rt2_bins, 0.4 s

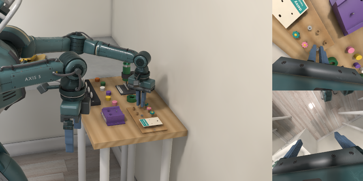R 394 -336 309, 0 0 -100, 0 100 0, 110. L 562 382 40, 1 0 -100, -90 44 -1, 11. Base. Camera 588 -1384 976, -2 90 -44, 100 5 4

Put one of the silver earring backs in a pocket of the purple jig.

0 128 128 128 128 128 128 0 86 105 143 129 127 196 238 128 128 128
